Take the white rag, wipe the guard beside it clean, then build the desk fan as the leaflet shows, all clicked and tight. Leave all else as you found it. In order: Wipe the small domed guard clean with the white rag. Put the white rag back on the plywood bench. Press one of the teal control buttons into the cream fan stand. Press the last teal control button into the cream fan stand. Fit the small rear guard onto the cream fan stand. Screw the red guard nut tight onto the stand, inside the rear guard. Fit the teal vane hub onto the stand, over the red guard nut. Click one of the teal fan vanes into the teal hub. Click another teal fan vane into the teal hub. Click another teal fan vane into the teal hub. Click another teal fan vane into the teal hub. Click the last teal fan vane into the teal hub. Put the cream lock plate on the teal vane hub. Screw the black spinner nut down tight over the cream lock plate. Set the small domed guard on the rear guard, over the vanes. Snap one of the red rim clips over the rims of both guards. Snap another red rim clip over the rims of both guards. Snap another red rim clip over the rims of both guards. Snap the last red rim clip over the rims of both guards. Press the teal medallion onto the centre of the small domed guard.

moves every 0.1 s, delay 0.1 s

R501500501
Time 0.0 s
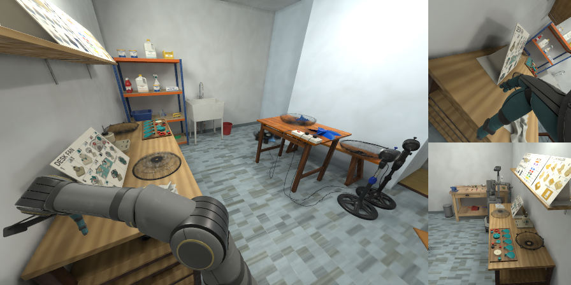C527 R403601326500600500450500587081t513490603i518589604m503590605e496561291 E470527

R508503512t500506501i500494501m500494500
R518509530t500511501i500489501m500488500
R528514546t500508501i500488501m500488500
R532516553t500505500i500496500m500495500
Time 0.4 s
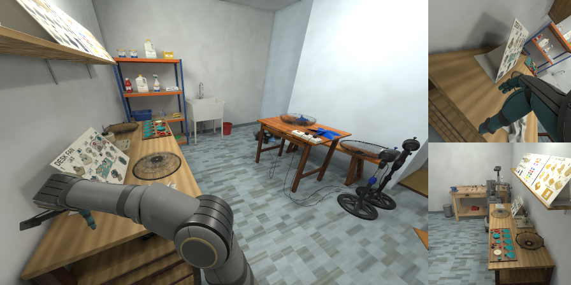C527 R408604334500600500450500587068t513498605i518579606m503580605e499560292 E470527

R533516554t500505500i500497500m500496500
R533516554t500513501i500493501m500496500
R533516553t500502500i500498500m500498500
R532517553t500511500i500494500m500496500
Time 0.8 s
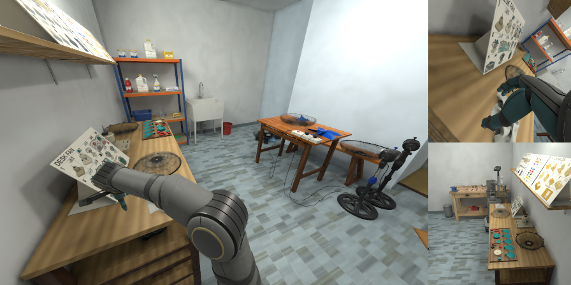C527 R420610353500600500450500587055t513507605i518573606m503575605e504559294 E470527

R532517553500501500500t500496499i500502499m500501500
R532517553m500501500
R533516553
R532516553t500497500i500502500
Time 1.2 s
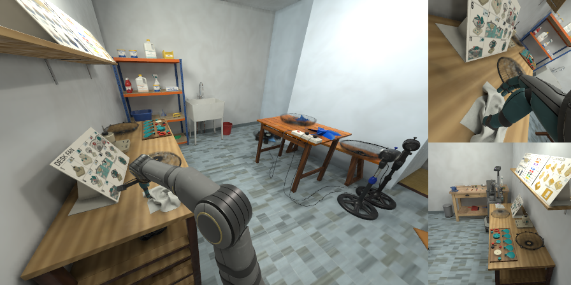C527 R431616373500600500451500587059t513504604i518575605m503576605e506561300 E470527

R527514545
R520510533
R512505519
R506502509
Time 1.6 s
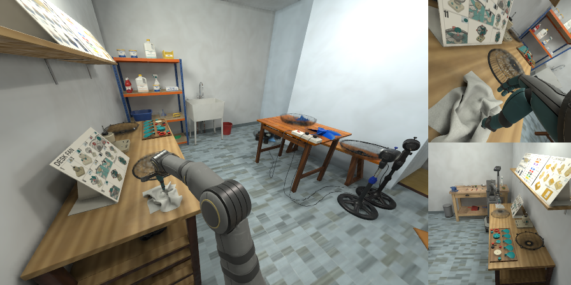C527 R439620386500600500451500587061t512503605i518576605m503576605e507563307 E470527

R503501504
hold
hold
hold
hold
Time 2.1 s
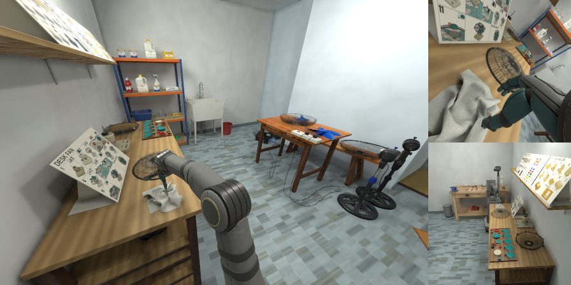C527 R440621387500600500451500587061t513503605i518576605m503576605e507564307 E470527

R498512495
R495524491
R494533489
R495533491
R498530495
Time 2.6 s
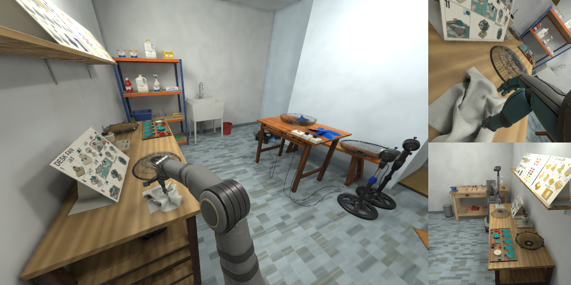C527 R438629384500600500451500587061t513503605i518576605m503576605e506564307 E470527

R499524498
R501517500
R501511500
R500507500
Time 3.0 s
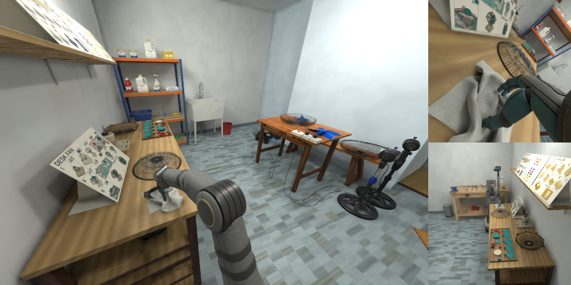C527 R438638383500600500451500587061t513503605i518576605m503576605e504565308 E470527

R500505500
hold
hold
hold
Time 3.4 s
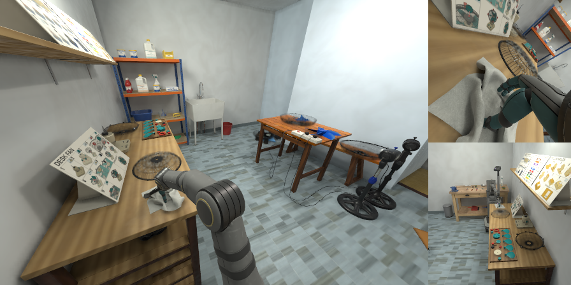C527 R438639383500600500451500587061t512503605i518576605m503576605e504565308 E470527

Rt500502500i500498500m500498500
Rt501513500i500492500m500495500
R501500501t502528497i499482499m500490499
Rt503542489i499473495m500485497
Rt503539486i499474493m500483496
R500500500t503528486i500478492m500482496
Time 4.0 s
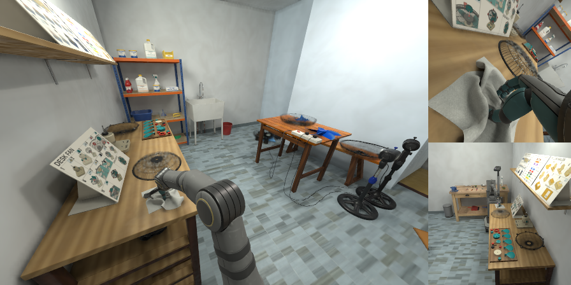C527 R438639383500600500451500587013t514534600i517554603m503564603e504565308 E470527

Rt502515493i500484495m500485498
Rt502515493i500483494
Rt502517491i500481493m501492499
Rt502520489i500480491m501491497
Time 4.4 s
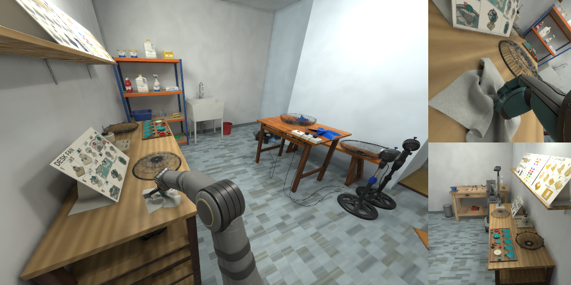C527 R438639383500600500451500587000t515539599i517551604m503551603e504565308 E470527

Rt502521488i497479490m501490496
Ri494480491m500489496
Rt503521487i498477489
Rt502522487m500489496
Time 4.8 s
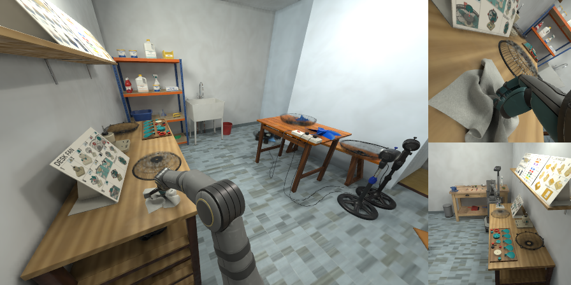C527 R438639383500600500451500587000t515540599i519550604m504550604e504565308 E470527

Ri497476488m500488495
hold
Rt503523486
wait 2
R501480500i498475488m502489495
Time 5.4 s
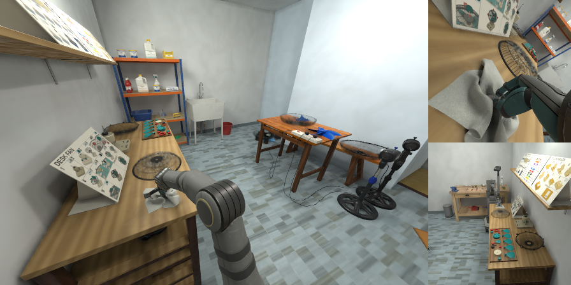C527 R438639383500600500451500587000t515540600i519550605m502548604e504565308 E470527

R502459500t503524486
R505443497t503524485i498475487
R511442493t503525485i499474487m501489495
R518445488t503525484i499473486m500488494
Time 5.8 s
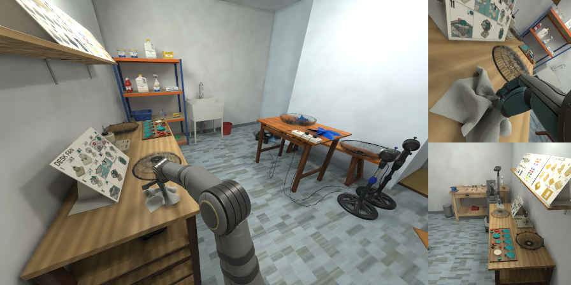C527 R439622381500600500451500587000t515540600i518551605m504548604e507562303 E470527

R526449485m500488494
R530452481
R532454480t503526484
R532454479
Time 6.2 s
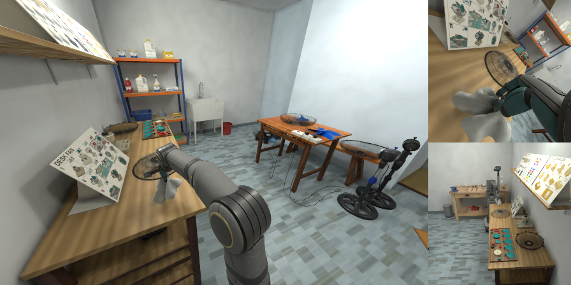C527 R449605375500600500451499587000t515540601i517551606m502547604e513556292 E470527

R530457481
R521471487m502488494
R511486494i499472486
Rt503526483
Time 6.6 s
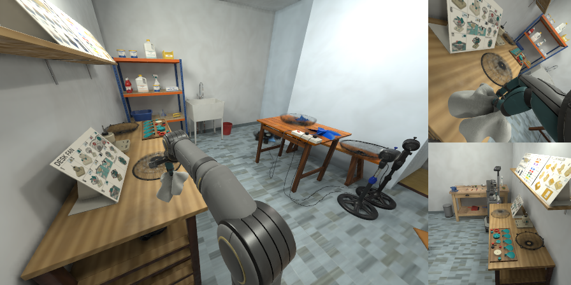C527 R457593370500600500451500587000t515540601i517551606m502547605e515555283 E470527

hold
Ri499471485
hold
hold
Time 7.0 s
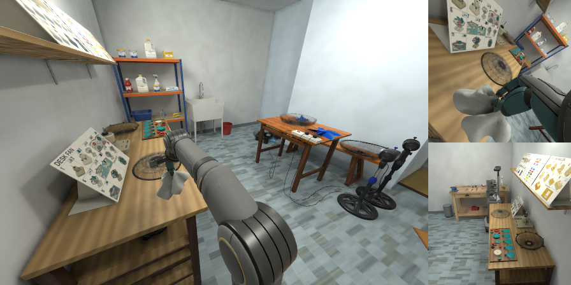C527 R458593370500600500451500587000t514540601i517551606m502547605e515555283 E470527

hold
hold
R501500502
hold
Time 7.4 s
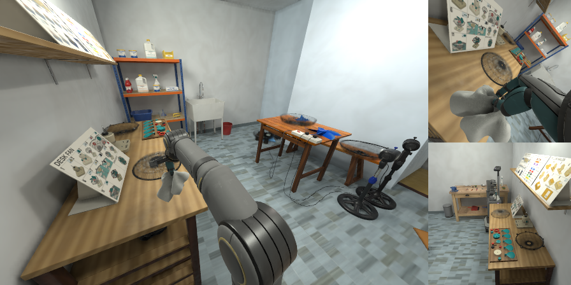C527 R458593370500600500451500587000t514540601i517551606m502547605e515555283 E470527

hold
hold
hold
hold
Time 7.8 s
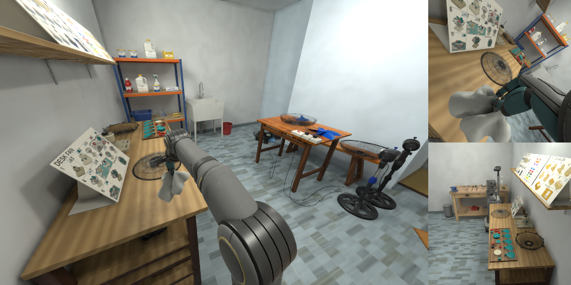C527 R458593370500600500451500587000t514540601i517551606m502547605e515555283 E470527

hold
hold
hold
hold
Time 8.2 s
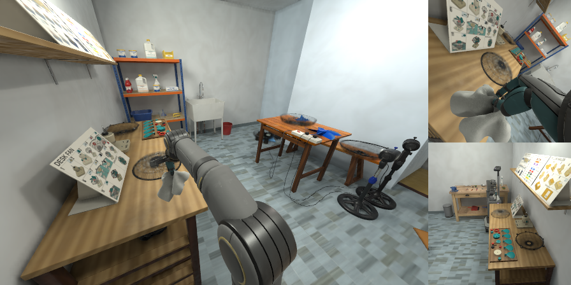C527 R458593370500600500451500587000t514540601i517551606m502547605e515555283 E470527

hold
hold
hold
hold
hold
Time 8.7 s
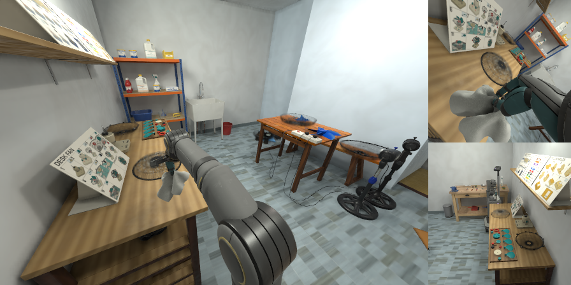C527 R458593370500600500451500587000t514540601i517551606m502547605e515555283 E470527

hold
hold
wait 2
B500498501
B501494505
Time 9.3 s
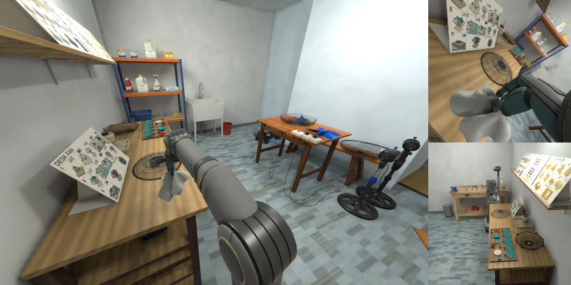C527 R458593370500600500451500587000t514540601i517551606m502547605e516555283 E470527

B503487512
R501500501 B505479518
B506472524
B508465530
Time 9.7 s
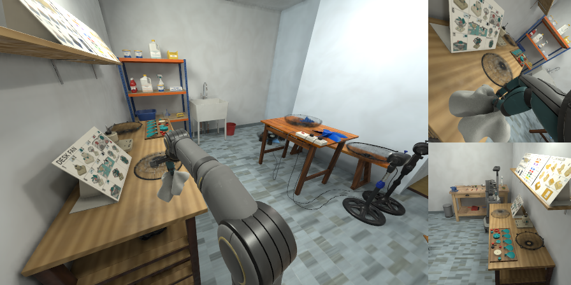C527 R458593370500600500451500587000t514540601i517551606m502547605e516555283 E470527

B510459535
B511453540
B513447545
B514442550
